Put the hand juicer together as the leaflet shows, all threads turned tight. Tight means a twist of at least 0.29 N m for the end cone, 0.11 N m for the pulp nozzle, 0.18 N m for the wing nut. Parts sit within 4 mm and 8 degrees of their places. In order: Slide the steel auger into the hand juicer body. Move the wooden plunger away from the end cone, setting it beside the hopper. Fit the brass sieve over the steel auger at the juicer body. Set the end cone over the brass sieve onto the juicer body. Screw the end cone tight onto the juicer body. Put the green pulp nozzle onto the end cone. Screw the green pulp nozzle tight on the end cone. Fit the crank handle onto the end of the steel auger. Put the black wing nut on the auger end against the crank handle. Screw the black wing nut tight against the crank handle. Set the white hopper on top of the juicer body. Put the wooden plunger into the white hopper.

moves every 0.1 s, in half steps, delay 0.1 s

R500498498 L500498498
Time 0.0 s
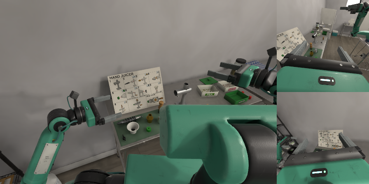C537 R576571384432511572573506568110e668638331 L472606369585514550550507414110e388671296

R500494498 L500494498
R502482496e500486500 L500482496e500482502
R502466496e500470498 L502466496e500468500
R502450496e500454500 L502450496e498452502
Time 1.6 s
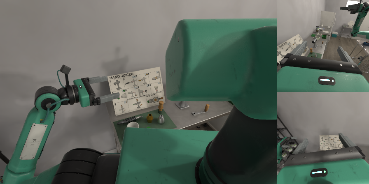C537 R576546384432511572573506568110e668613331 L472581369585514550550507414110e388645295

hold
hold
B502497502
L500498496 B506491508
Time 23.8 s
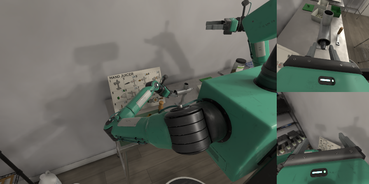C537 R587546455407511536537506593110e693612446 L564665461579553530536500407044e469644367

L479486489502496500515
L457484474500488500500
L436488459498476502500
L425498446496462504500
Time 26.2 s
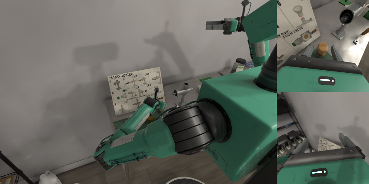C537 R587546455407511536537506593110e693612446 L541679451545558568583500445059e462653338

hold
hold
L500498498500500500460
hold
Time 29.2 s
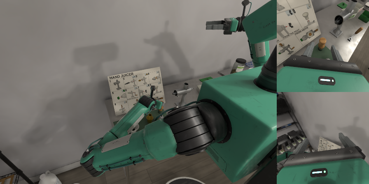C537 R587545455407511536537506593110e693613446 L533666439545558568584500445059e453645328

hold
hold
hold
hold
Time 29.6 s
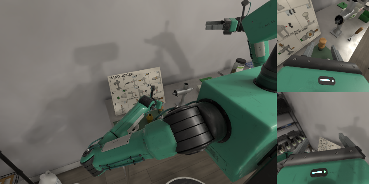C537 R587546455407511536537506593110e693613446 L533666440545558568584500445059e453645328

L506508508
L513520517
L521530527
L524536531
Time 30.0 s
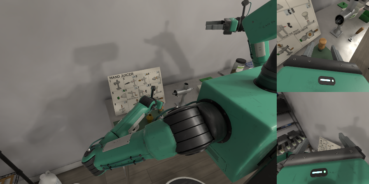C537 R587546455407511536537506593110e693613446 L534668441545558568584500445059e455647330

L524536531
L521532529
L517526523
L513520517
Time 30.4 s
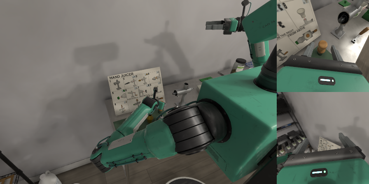C537 R587546455407511536537506593110e693613446 L539675448545558568584500445059e461652335

L506512510
L502506504
L502500502
hold
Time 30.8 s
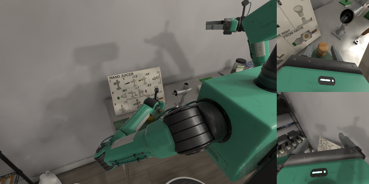C537 R587546455407511536537506593110e693613446 L540679451545558568584500445059e463654337

hold
L500498496500500500460
hold
hold
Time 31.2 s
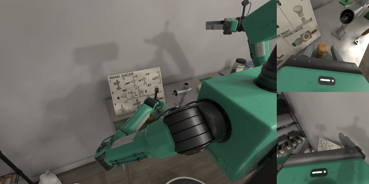C537 R587546455407511536537506593110e693613446 L541679451545558568584500445059e463654338

hold
hold
hold
L500486498
L500472498e491488510
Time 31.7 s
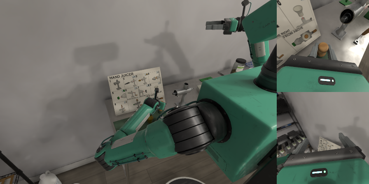C537 R587546455407511536537506593110e693613446 L541678451545558568584500445032e463654338

L500458498e489484515
L500450498e489482517
L498436498
L488432493
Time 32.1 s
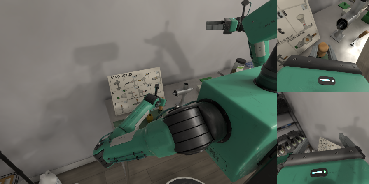C537 R587546455407511536537506593110e693613446 L541670451545558568584500445032e461651340

L451452478500496500500
L412480464500492500500
L386500456500490500500
L380506454500490500500e440438411
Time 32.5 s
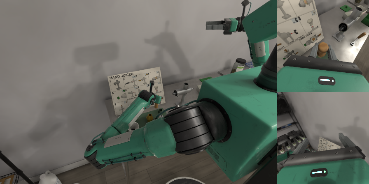C537 R587546456407511536537506593110e693613446 L528662447542558570586500448032e455645335

L380510454500492500500
L382510456500492500500
L384510456500490500500
L384510456500490500500
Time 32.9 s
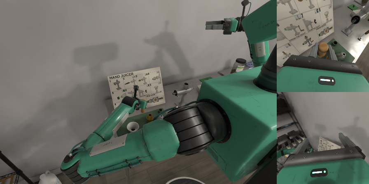C537 R587546455407511536537506593110e693613446 L503664438538558572589500454032e443631316

L384510456500490500500
L382510456500490500500
L382510456500490500500
L386512458500490500500
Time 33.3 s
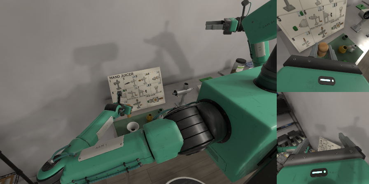C537 R587545455407511536537506593110e693613446 L479667429532558575592500460032e438616301

L412524466500492500500
L441536475500494502500
L473538487
L492530496
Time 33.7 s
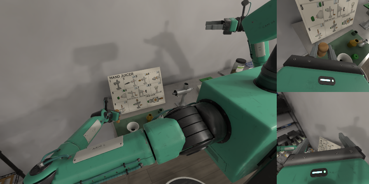C537 R587546455407511536537506593110e693613446 L462672422528558576594500465032e437607294

L502518498
hold
hold
hold
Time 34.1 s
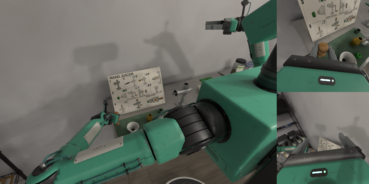C537 R587545455407511536537506593110e693613446 L461676422528558576594500465032e437609294

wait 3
L504496500
hold
L502498500
hold
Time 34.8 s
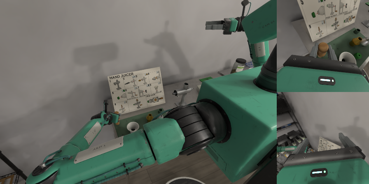C537 R587546455407511536537506593110e693613446 L462676422528558576594500465032e437609294

hold
L502500498
L502504498
L502506498
L502506498
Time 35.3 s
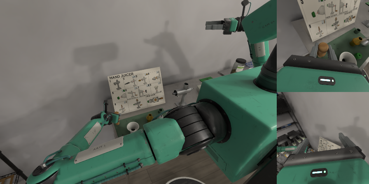C537 R587546455407511536537506593110e693613446 L462676422528558576594500465032e437610294

L502508498
L502508498
L502508498
L502508500
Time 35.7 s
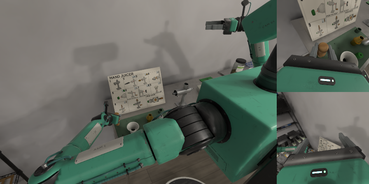C537 R587546455407511536537506593110e693613446 L462678422528558576594500465032e437611295

L502498498
hold
hold
hold
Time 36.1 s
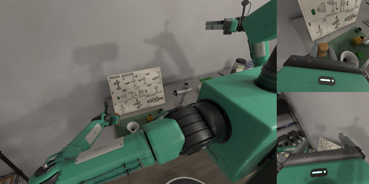C537 R587546455407511536537506593110e693613446 L462679422528558576594500465032e438611295

hold
hold
L502498500500500500534
hold
hold
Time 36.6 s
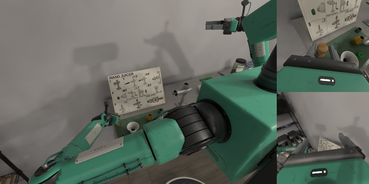C537 R587546455407511536537506593110e693613446 L462679423528558576594500465057e438611295

hold
L502496498
L498488490
L495474478502500500504
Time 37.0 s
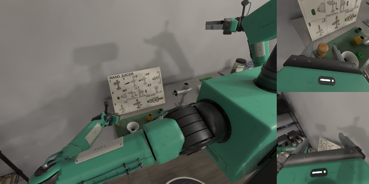C537 R587546455407511536537506593110e693613446 L462678422528558576594500465066e437611295

L498456464498500500500
L506440458492500502500
L531446472482502505500
L556466495474502509500
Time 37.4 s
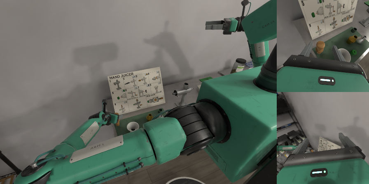C537 R587545455407511536537506593110e693613446 L462669415528561574594500465070e436601290

L569482513471500511500
L579490520465498512500
L597496523457498514500
L615502524451498518500
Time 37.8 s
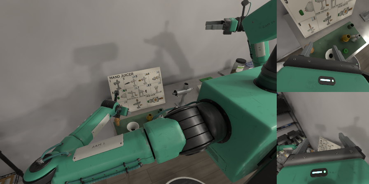C537 R587546455407511536537506593110e693613446 L477666418522579557594499465070e436606297

L621514524447498521500
L621526524447498521500
L619538522447498519500
L607542519453498518500
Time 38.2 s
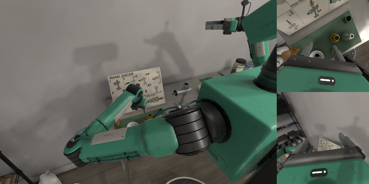C537 R587546455407511536537506593110e693613446 L504671424508597521594499467070e446631338

L587536512463500514500
L560526507474500509500
L528512501486500505500
hold
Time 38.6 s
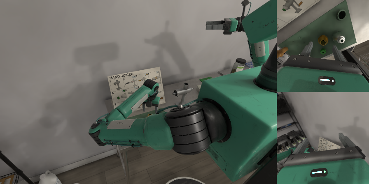C537 R587546455407511536537506593110e693612446 L517677427501600501595500467070e456636356

hold
hold
hold
hold
L498500498
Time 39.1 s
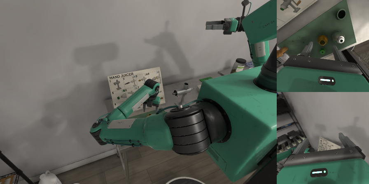C537 R587546455407511536537506593110e693613446 L517677427501600500594500467070e457637357

hold
L498500496
hold
hold
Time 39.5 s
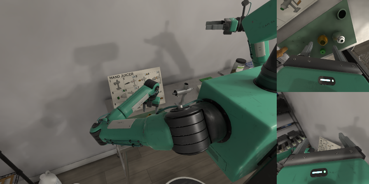C537 R587546455407511536537506593110e693613446 L517677427501600500595500467070e457637357

L500528496
L500558496500500502500
L500570496
L500560498
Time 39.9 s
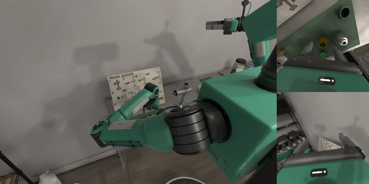C537 R587546455407511536537506593110e693613446 L517685426500600500595500467070e457639356

L500538498
L500516498
L500502498
hold
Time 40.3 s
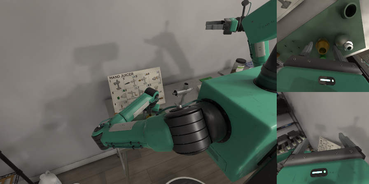C537 R587546455407511536537506593110e693613446 L517692426500600500594500467070e459641354

L500498498500498500463
hold
L500498498500500500500
hold
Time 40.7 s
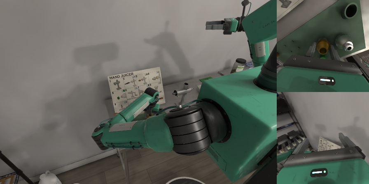C537 R587546455407511536537506593110e693613446 L517692426500600500595500468047e459641354

hold
hold
L500480498
L500460500500500498500
L508438506503500488500
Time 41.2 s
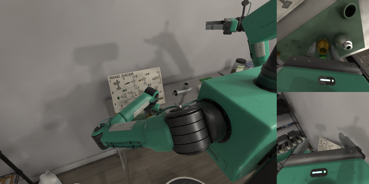C537 R587546455407511536537506593110e693613446 L517690426500600500595500468047e458641354

L519428513509500476500
L533444526516500459500
L544466536521500447500
L546480540525500441500
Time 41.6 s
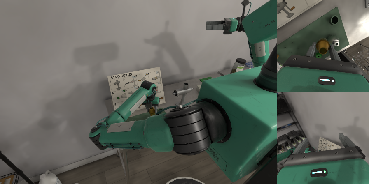C537 R587546455407511536537506593110e693613446 L523678432526596510592478467047e456640351

L546480540525500439500
L546478540525500437500
L546476540525500437500
L544474540525500439500
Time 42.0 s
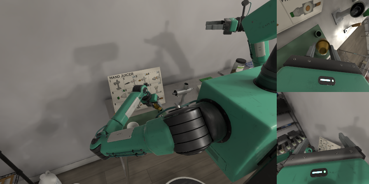C537 R587546455407511536537506593110e693613446 L532674439560577523578451461047e458646345

L544472540525500439500
L542472538525500439500
L540472536525498437500
L538470536525498439500
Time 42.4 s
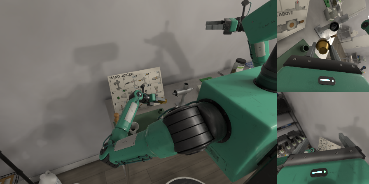C537 R587546455407511536537506593110e693613446 L540669448586539533551429451047e467657341

L538472534523500443500
L537478528516500459500
L537488518509500480500
L522494509504500494500
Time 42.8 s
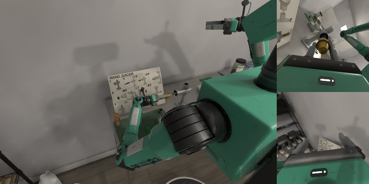C537 R587546455407511536537506593110e693613446 L548664455593502536525423441047e484668342

hold
hold
hold
L516498503
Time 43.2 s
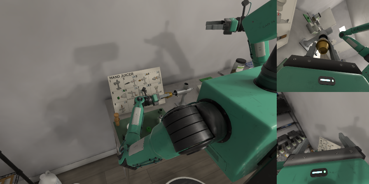C537 R587546455407511536537506593110e693613446 L550664455593501536524424440047e487669344

L530496509500502498500
L539496512
L535498510
L520498505
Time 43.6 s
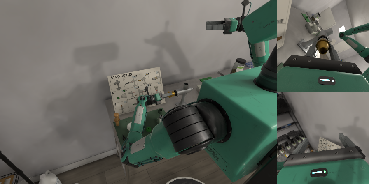C537 R587546455407511536537506593110e693613446 L556664458594500535523423440047e489670346

hold
hold
hold
hold
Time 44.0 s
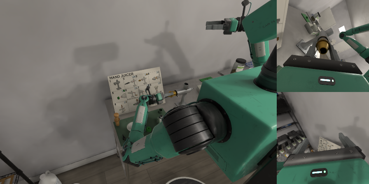C537 R587546455407511536537506593110e693613446 L558664458594500535523423440047e491670348

hold
L502498498
L506498500
L510498502
L510496502
L510498502
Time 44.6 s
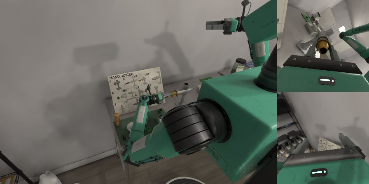C537 R587546455407511536537506593110e693613446 L559664459594500535523423440047e491670348

L510498500
L510498500
L510496502
L510498502
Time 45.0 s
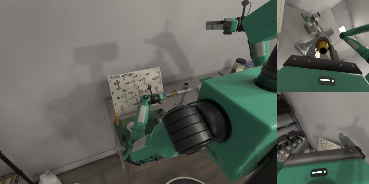C537 R587546455407511536537506593110e693613446 L561664460594500535523423440047e492670349

L510498502
L508498502
L508498502
L508498502
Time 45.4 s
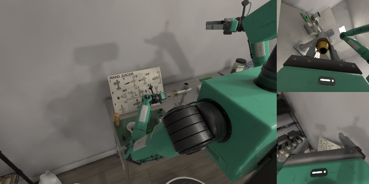C537 R587546455407511536537506593110e693613446 L563664460594500535523423440047e493670350

L510498502
L510496502
L510498500e514504505
L510498500
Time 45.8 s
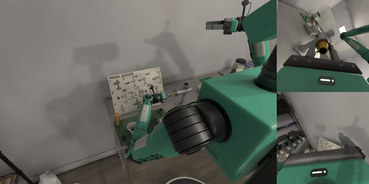C537 R587546455407511536537506593110e693613446 L565664461594500535523423440047e494670351

L510498500
L508496502
L500498498
hold
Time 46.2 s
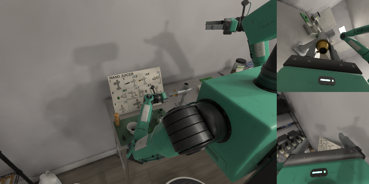C537 R587546455407511536537506593110e693613446 L566664461594500535523423440047e496671351

hold
hold
hold
hold
L500496498500500500517
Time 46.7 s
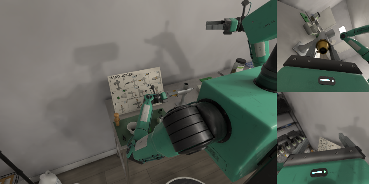C537 R587546455407511536537506593110e693613446 L566664462594500535523423440047e496671351

hold
hold
hold
L496498496
